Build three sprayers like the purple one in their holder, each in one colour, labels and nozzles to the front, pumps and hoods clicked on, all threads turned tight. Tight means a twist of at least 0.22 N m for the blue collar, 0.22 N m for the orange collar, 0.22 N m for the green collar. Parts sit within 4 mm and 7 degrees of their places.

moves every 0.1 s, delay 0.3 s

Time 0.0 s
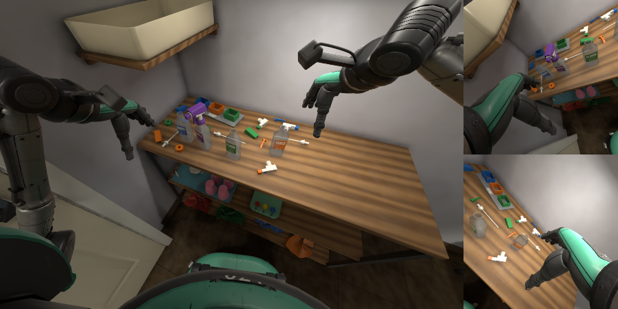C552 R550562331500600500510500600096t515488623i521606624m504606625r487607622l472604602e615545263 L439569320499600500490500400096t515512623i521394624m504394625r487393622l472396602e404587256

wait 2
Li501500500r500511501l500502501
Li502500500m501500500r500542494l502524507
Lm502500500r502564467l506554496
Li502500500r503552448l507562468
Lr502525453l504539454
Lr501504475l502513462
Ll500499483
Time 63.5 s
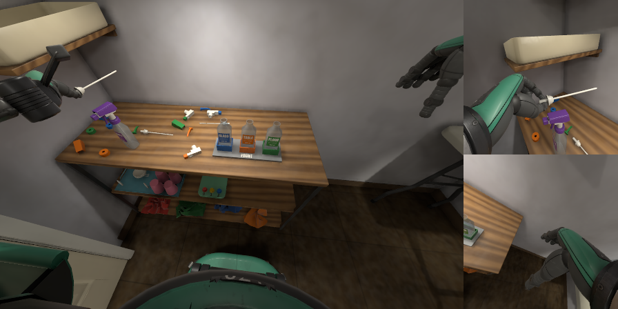C552 R598545328501600500527499596096t515488623i521606624m504606625r487607622l472604602e627533235 L387553356488570571581548466000t515462624i516442625m506455563r490458556l478458551e372532239

L563468501495521519500
L564469502494522521500
L565473503492522523500
Re500500501 L567477504491522525500e515481541
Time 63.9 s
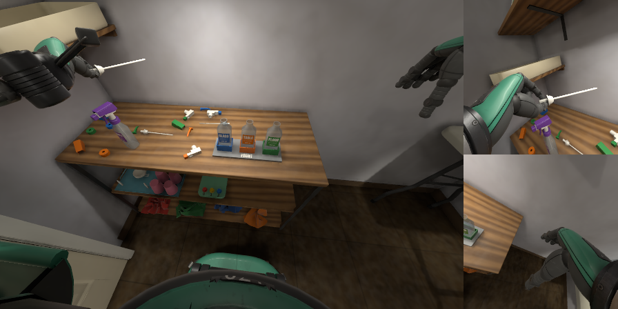C552 R598545328501600500527499596096t515488623i521606624m504606625r487607622l472604602e627533235 L412538356489570571556563446000t515462624i516442625m506455563r490458556l478458551e373529248

L569481506490523527500
L570484507489523530500
L571492507488523533500
L570498508489523535500e541470546
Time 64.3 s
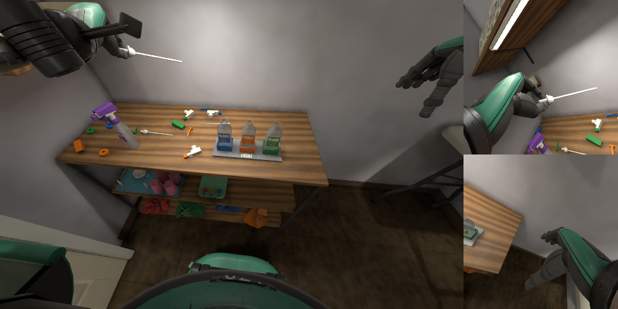C552 R598545328501600500527499596096t515488623i521606624m504606625r487607622l472604602e627533235 L439528358485574565514567427000t515462624i516442625m506455563r490458556l478458551e379522265

L568509509490522536500e546471542
L563516509492521536500e548476537
L549522508494518530500e541486528
L535524506496514524500
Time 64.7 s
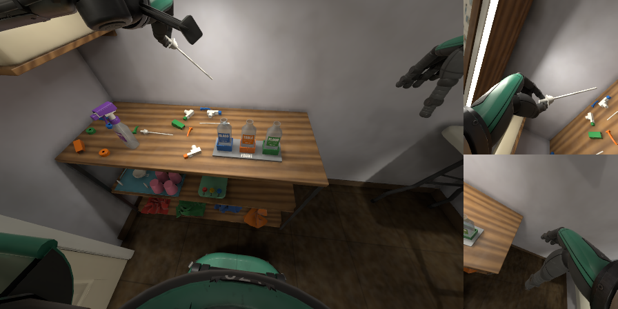C552 R598545328501600500527499596096t515488623i521606624m504606625r487607622l472604602e627533235 L467525361470574560461547421000t515462624i516442625m506455563r490458556l478458551e395510284

L525532505497512520500
L521538504497511519500
L515538503498510516500
L509533502499508511500
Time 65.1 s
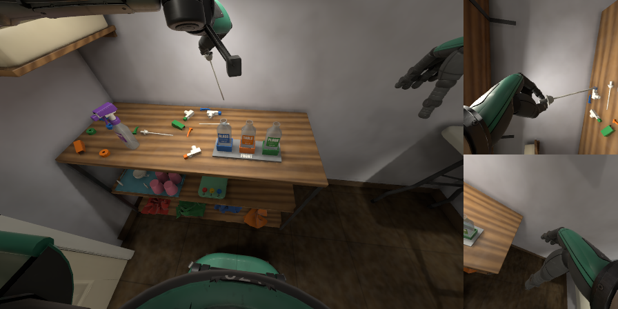C552 R598546328501600500527500596096t515488623i521606624m504606625r487607622l472604602e627533235 L486534364455564562430518431000t516462624i516442625m507455563r490458556l478458551e410507294

L503519501500504505500
Le501499500
hold
hold
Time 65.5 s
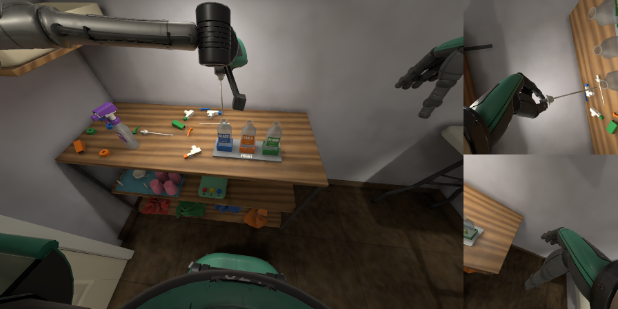C552 R598546328501600500527500596096t515488623i521606624m504606625r487607622l472604602e627533235 L491548366450556566420501440000t516462624i516442625m506455563r490458556l478458551e414510297

L499505501497500497500
L498513501495500496500
L498522500
L499529500499500498500
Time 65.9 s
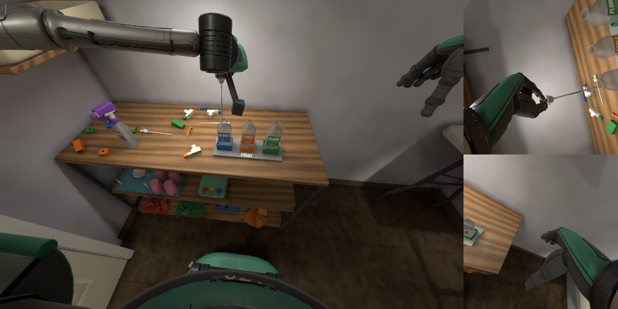C552 R598545328501600500527499596096t515488623i521606624m504606625r487607622l472604602e627533235 L491548365451556567420501440000t516462624i516442625m506455563r490458556l478458551e414509297

L500539500
L500546500e504519506
L500550500e505519506
L500548500e507520506
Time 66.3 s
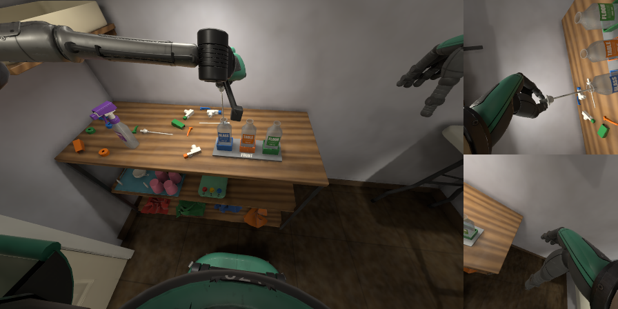C552 R598545328501600500527499596096t515488623i521606624m504606625r487607622l472604602e627533235 L491558366453561564420502440000t516462624i516442625m506455563r490458556l478458551e414515298

L500540499
L500527500
L500519500
L500514499
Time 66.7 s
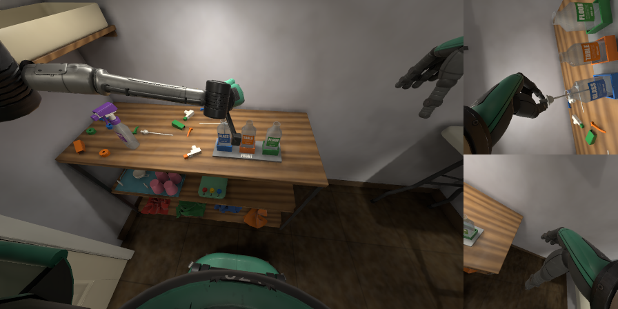C552 R598545328501600500527500596096t515488623i521606624m504606625r487607622l472604602e627533235 L491579366453561564420502440000t516462624i516442625m506455563r490458556l478458551e416523301

L500508499
hold
hold
hold
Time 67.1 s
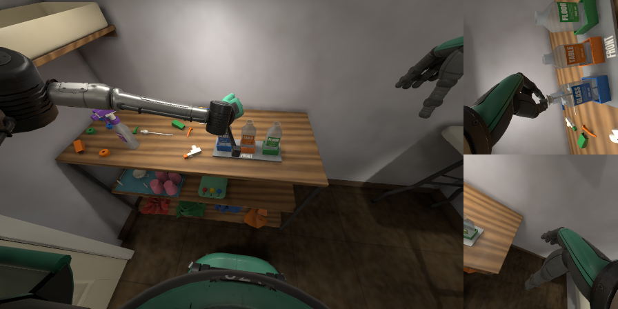C552 R598545328501600500527499596096t515488623i521606624m504606625r487607622l472604602e627533235 L491586366453561564420502440000t516462624i516442625m506455563r490458556l478458551e417527302

Lt501494498i500505498
Lt500499500i500501500
Lt500501500i500499500
Lt500502500i500499500
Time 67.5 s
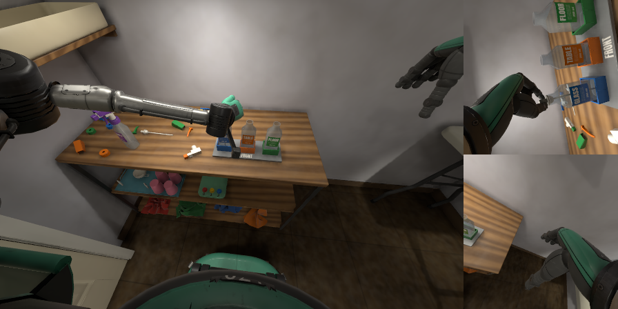C552 R598545328501600500527499596096t515488623i521606624m504606625r487607622l472604602e627533235 L491587366453561564420502440000t516462624i516442625m507455563r490458556l478458551e417527302

Lt500502500i500498500
Lt500503500i500497500
Lt500508500i500493500m500501504r500500503l501502502
Li499495500r500501504l500501503
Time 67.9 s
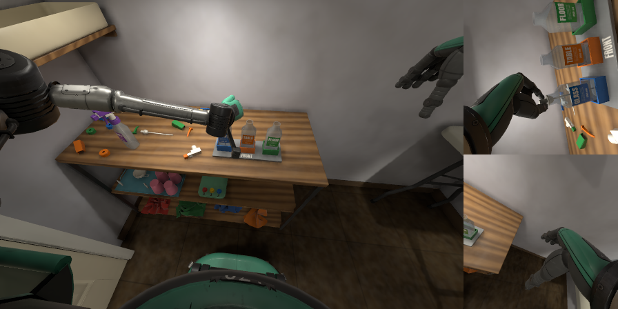C552 R598545328501600500527499596096t515488623i521606624m504606625r487607622l472604602e627533235 L491587366453561564420502440002t515464625i516440625m507455563r490458556l478458551e417527302

Li499498500m500501508r500503505l501502506
Li499500500m500500505r500501506l500501504
Lm500499504
Lm500500502r500499503l500500502
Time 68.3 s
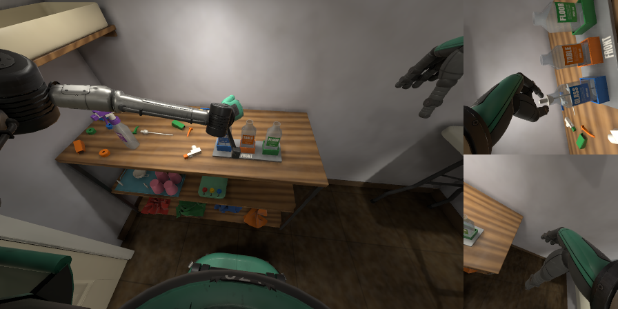C552 R598545328501600500527499596096t515488623i521606624m504606625r487607622l472604602e627533235 L491587366453561564420502440011t515471625i515434625m507456567r490459560l478460554e417527301

Lm500500502r500500502
Lm500500502
Lm500500502l500500501
L502495498
L505486493m499500502
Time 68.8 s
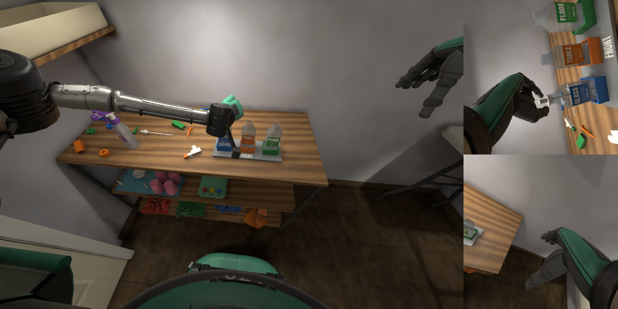C552 R598545328501600500527499596096t515488623i521606624m504606625r487607622l472604602e627533235 L491587366453561564420502440012t515472625i515434625m507456572r490460565l478460558e417527301

L507479490l501501501e502488500
L507478490m500500501e503487500
L505485492
L503492496
hold
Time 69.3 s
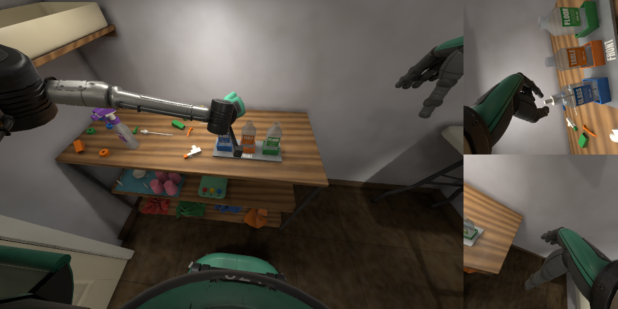C552 R598545328501600500527499596096t515488623i521606624m504606625r487607622l472604602e627533235 L493581363453561564420502440012t515472625i515434625m506456574r491460565l479461559e417523301

hold
hold
Lt500502500i500498501m500500501
Lt499510501i500488502m499500511
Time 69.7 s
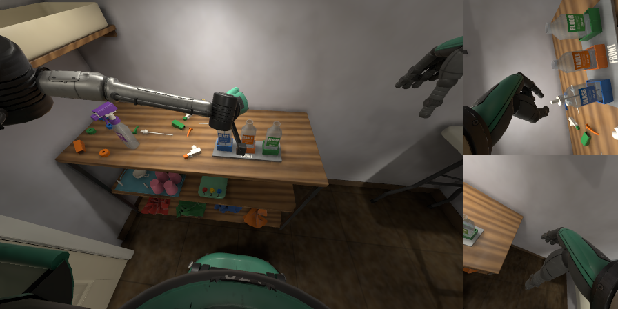C552 R598545328501600500527499596096t515488623i521606624m504606625r487607622l472604602e627533235 L494578362453561564420502440012t515472625i515434625m507456574r491460566l479461559e418522301

Lt499524502i502476502m498491532
Lt500533499i506468499m497458547
Lt501531497i505473497m498446539
Li507483497m501453519
Lm503471503
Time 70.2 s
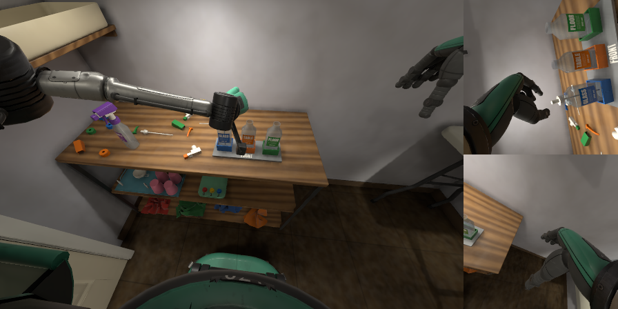C552 R598545328501600500527499596096t515488623i521606624m504606625r487607622l472604602e627533235 L494578362453561564420502440027t514481626i515422627m506457587r491460566l479461559e417522301

Lm502486499
hold
hold
B502501500
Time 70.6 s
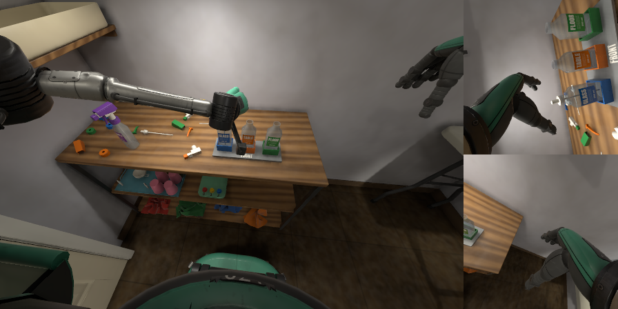C552 R598545328501600500527499596096t515488623i521606624m504606625r487607622l472604602e627533235 L494578362453561564420502440096t515512623i523395625m506398626r491460566l479461559e417522301

B507505500
B515511499
B524516499
B531521499
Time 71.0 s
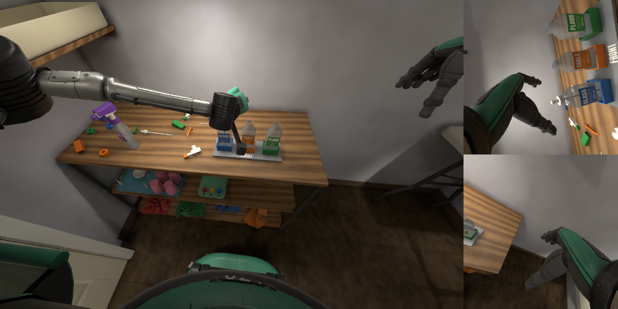C552 R598545328501600501527499596096t515488623i521606624m504606625r487607622l472604602e627533236 L494578362453560564420502440096t515512623i524396625m506394625r491460566l479461559e417522302

B535524499
L499501502 B537526499
B538526499
B537525499
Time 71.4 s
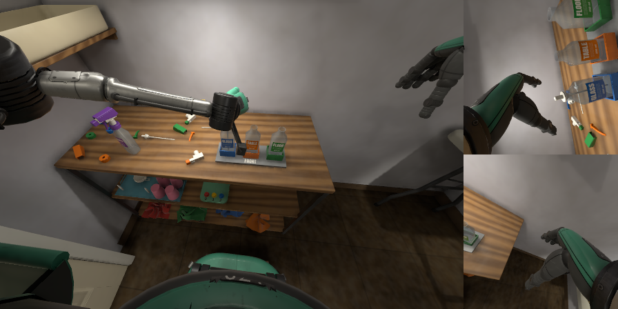C552 R598545328500600501527499596096t515488623i521606624m504606625r487607622l472604602e626533237 L494578362453560564420502440096t515512623i524396625m506394625r491460566l479461559e416522304

B534523499
B528519499
B522515499
B514509500
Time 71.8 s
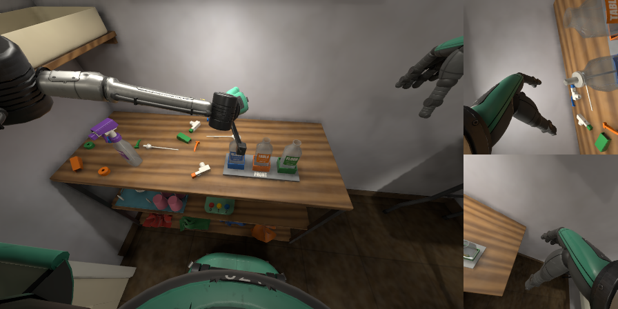C552 R598545328501600500527499596096t515488623i521606624m504606625r487607622l472604602e627533237 L494578362453561564420502440096t515512623i524396625m506394625r491460566l479461559e417522303

hold
hold
hold
hold
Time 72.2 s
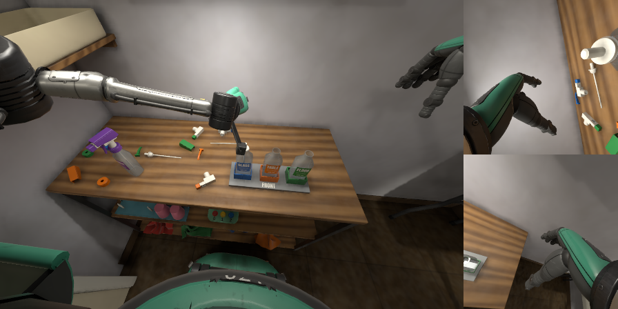C552 R598545328501600500527500596096t515488623i521606624m504606625r487607622l472604602e628533234 L494578362453561564420502440096t515512623i524396625m506394625r491460566l479461559e418522301

hold
L499499501i500501500m500501500
L499489495499498499500t500494501i500506500m500507500
L498478489499495497500t500489501i500511500m500513500
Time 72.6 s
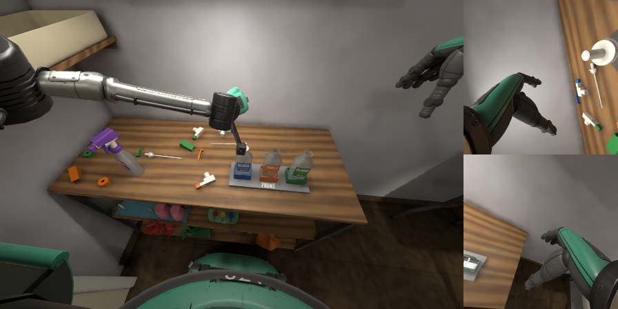C552 R598545328500600501527499596096t515488623i521606624m504606625r487607622l472604602e627533236 L494578362453560564420502440096t515512623i524396625m506394625r491460566l479461559e417522302

L494473487499493496500t500488501m500513500
L486473488499491495500t500487500i500510499m500513500
L471470487498485492500t500487500i500512500m500513500e479487488
L456468486498479489500t500487500i500513500m500512500
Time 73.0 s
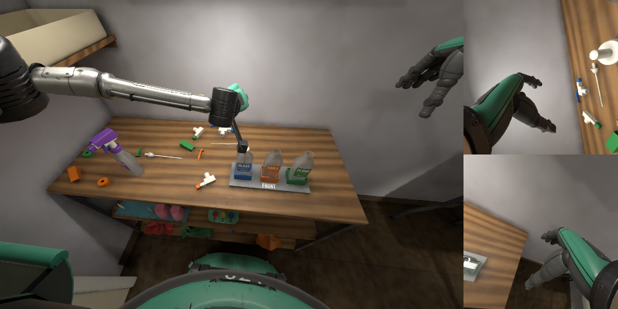C552 R598545328501600500527500596096t515488623i521606624m504606625r487607622l472604602e627533235 L493572359452562562423503437085t515504624i523405625m506403625r491460566l479461559e416520300

L444472486498475486500t500487500i500512500m500512500
L437479487499473485500t500493500i500503500m500502500
L434487489500471484500t501475496i499511499m500511498r500500498l500499498e461503470
L432493491500469483500t500499500i500502500m500503500r500500501l500499500
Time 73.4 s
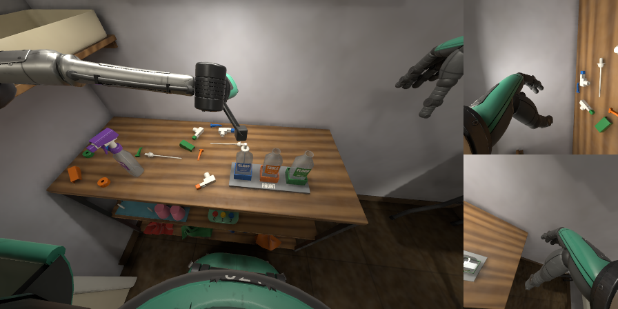C552 R598545328500600500527500596096t515488623i521606624m504606625r487607622l472604602e627533235 L480561353448570549440511421055t515489624i524419625m506418625r491460566l479461559e405516294

L431498491501468483500t500492499i500506500m500506500r499500500
L431502491502467483500t499509501i501497500m500498501r500500501l500500501
L431506490502465482500
L431508489503463481500
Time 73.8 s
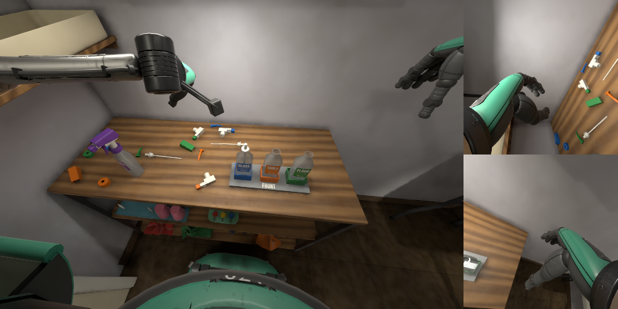C552 R598546328500600500527499596096t515488623i521606624m504606625r487607622l472604602e627533235 L453557348451583529480521404033t516475623i523427625m506427624r491460565l479460559e389520280

L433510488503462481500i500499501
L436510487503462482500
L443511487502463483500
L452511489501466484500
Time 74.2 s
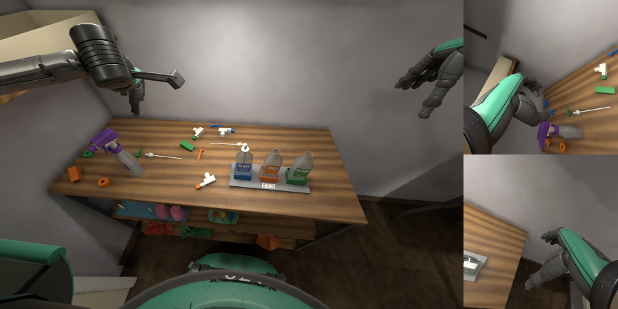C552 R598546328500600500527500596096t515488623i521606624m504606625r487607622l472604602e627533235 L426559343466593511533523408041t515481624i524425625m506425625r491460566l479460559e379526265

L466511492501473487500
L476510494500479490500
L483510495500482492500
L487510496500484493500
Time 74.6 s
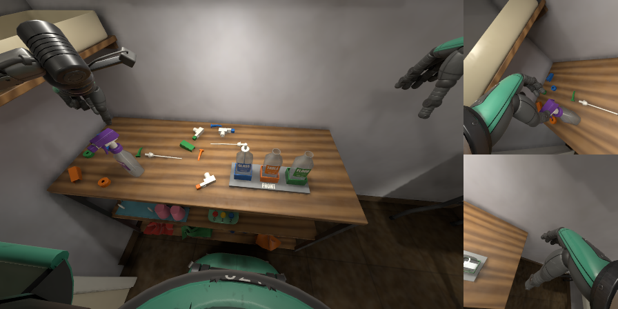C552 R598546328501600500527499596096t515488623i521606624m504606625r487607622l472604602e627533235 L405564337487599502577512437041t515481624i524424626m506425625r491460566l479460559e375528255

L493507498500490495500
L497502499500496498500
hold
hold
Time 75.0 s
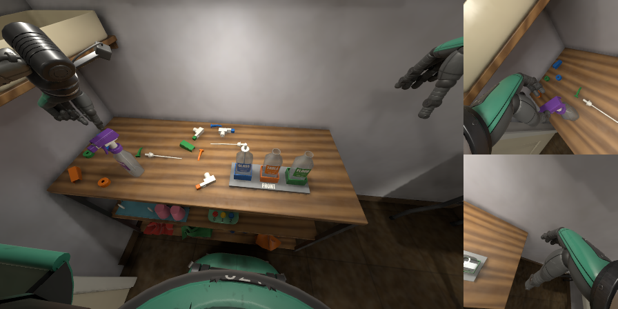C552 R598546328501600500527499596096t515488623i521606624m504606625r487607622l472604602e627533235 L399569335498600501590502457041t515481624i524425626m506425625r491460566l479460559e374529254

L501507500
L501516500
L500521500
L500521499
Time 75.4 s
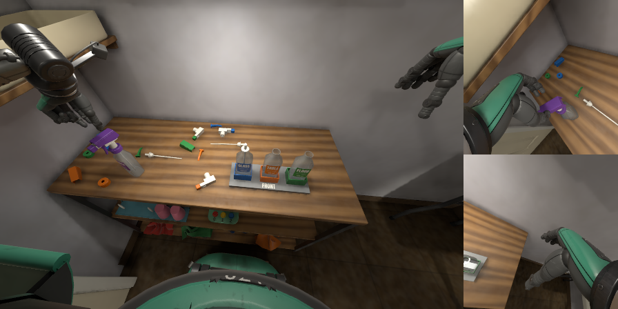C552 R598546328501600500527499596096t515488623i521606624m504606625r487607622l472604602e627533235 L399570335499600501591501459041t515481624i524425626m506425625r491460566l479460559e374529254

L500520499
L500518499
L500511500
hold
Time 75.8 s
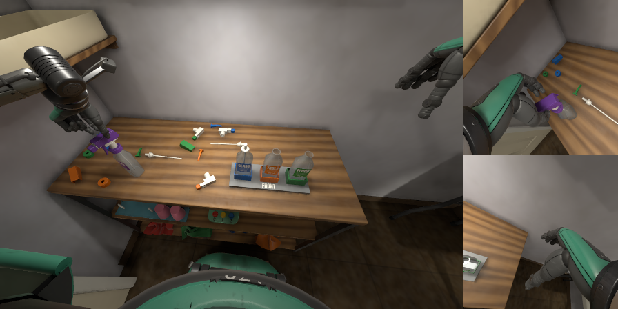C552 R598546328501600500527499596096t515488623i521606624m504606625r487607622l472604602e627533235 L399578335499600501591501459041t515481624i524425626m506425625r491460566l479460559e374530253

hold
Lt500498500i500504499m500502500
Lt500496500i500506499m500504500
Li500506500
Lt500496500i500504500m500504500
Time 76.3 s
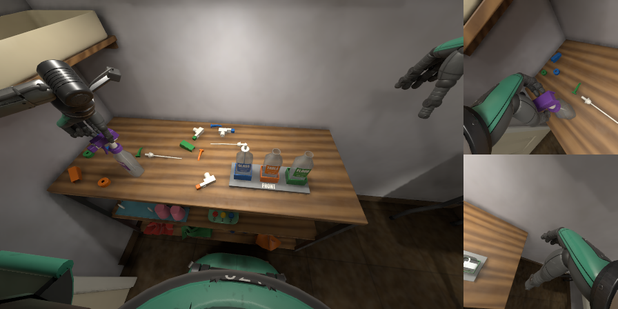C552 R598546328501600500527499596096t515488623i521606624m504606625r487607622l472604602e627533235 L399581335499600501591501459041t515481624i524425626m506425625r491460566l479460559e374530253

Li500504500m500504500
Lt500497500i500505500m500504500
Lt500497500m500504500
Lt500497500i500504500m500504500
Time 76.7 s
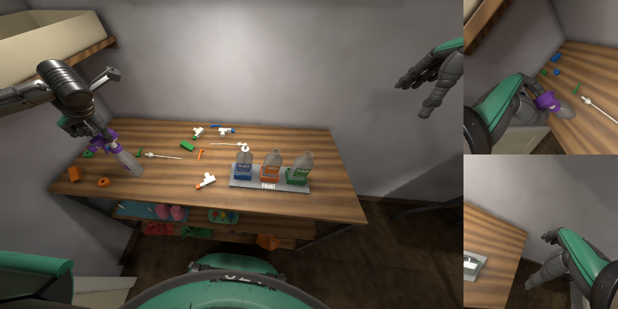C552 R598546328501600500527499596096t515488623i521606624m504606625r487607622l472604602e627533235 L399581335499600501591501459030t515477624i524432625m506430625r491460566l479460559e374530253

Lt500497500i500505500m500504500
Lt500501500i500501500m500504500
Li500499500m500502500
Lt501491499i499504499m500502499
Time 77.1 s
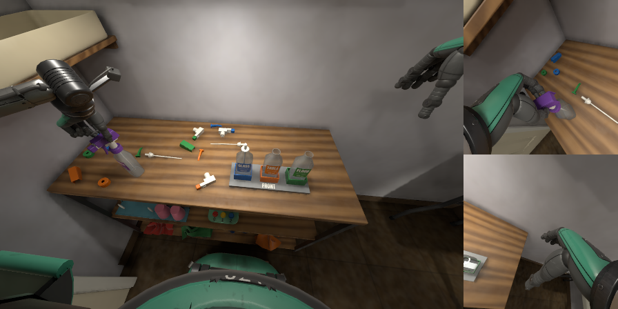C552 R598546328501600500527499596096t515488623i521606624m504606625r487607622l472604602e627533235 L399581335499600501591501459024t515475624i524436626m506435625r491460566l479460559e374530253

Lt502481495i499509497m500505497r500500497l500500497
Lt502476493i498512496m500509496
Ll501500497
Lt502478493i498513496m500511496r499500497l501499498
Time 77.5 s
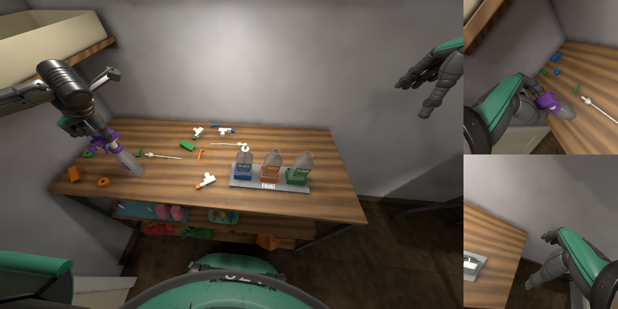C552 R598546328501600500527499596096t515488623i521606624m504606625r487607622l472604602e627533235 L399581335499600501591501459022t515473624i524437626m506436625r491460565l479460559e374530253

Ll501499498
Lr500500497l500500498
Li498512496m499510496r500499497l500500498
L500498500
L500488500r500499497l500499498
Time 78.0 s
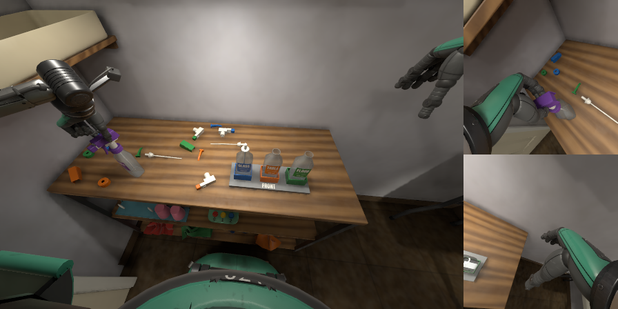C552 R598546328501600500527499596096t515488623i521606624m504606625r487607622l472604602e627533235 L399581335499600501591501459021t515473624i524437625m507437625r490460561l479460555e374530253

L501476499
L504472495500503502500
L510475491500507504500r500499499l500499499
L522480485500515507500
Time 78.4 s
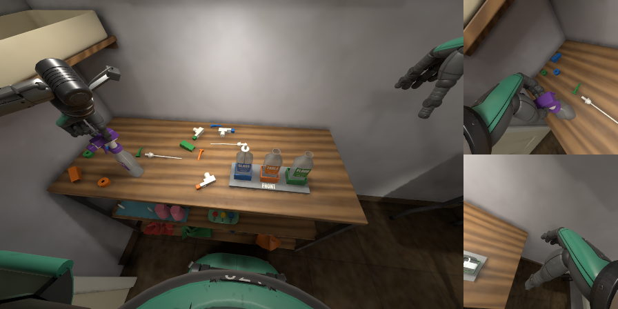C552 R598546328501600500527499596096t515488623i521606624m504606625r487607622l472604602e627533235 L399578335499600501591501459021t515473624i524437625m506437625r490459558l478459553e374530253

L532484482499521509500
L532490491499521509500r499499499l500500499
L527495507499517507500
L519499530499512504500
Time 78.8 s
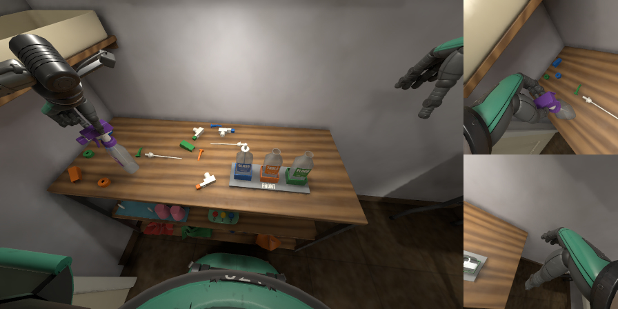C552 R598546328501600500527499596096t515488623i521606624m504606625r487607622l472604602e627533235 L405569331492600502584508446021t515473624i524437625m506437625r490458557l478458551e374529252

L512501548499507503500
L504501561500501500500e519495543
L497501566500496498500
L490500568501491496500
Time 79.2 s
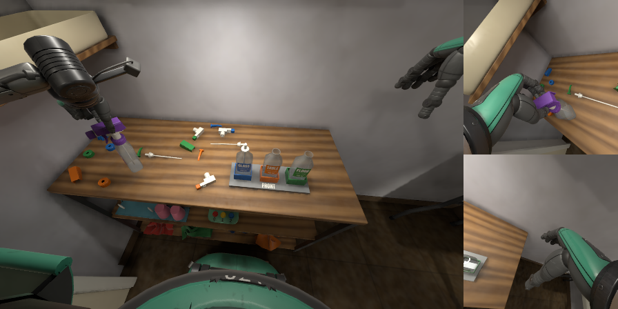C552 R598546328501600500527499596096t515488623i521606624m504606625r487607622l472604602e627533235 L414567337483599503569514429021t515473624i524437625m506437625r490457556l478458551e377529262

L486501567502488495500
L483502565502485494500
L482504561502484493500e539498540
L484506549502485494500
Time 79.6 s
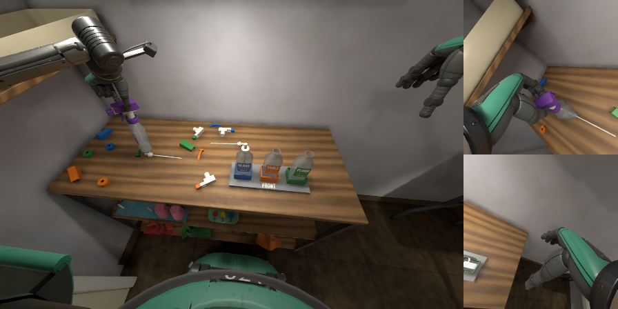C552 R598545328501600500527499596096t515488623i521606624m504606625r487607622l472604602e627533235 L413567363486599500574510434021t515473624i524437625m506437625r490457556l478458551e388527280

L487508535502488495500
L490515522502490497500
L492517515502492497500
L495512508502495498500
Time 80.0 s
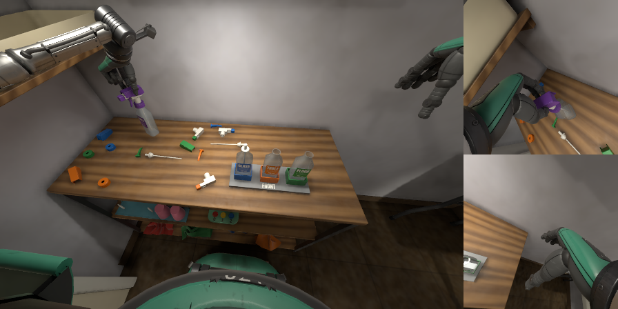C552 R598546328501600500527499596096t515488623i521606624m504606625r487607622l472604602e627533235 L407570385496600499587503450021t515473624i524437625m506437625r490457556l478458551e402528293

hold
hold
hold
L500500500
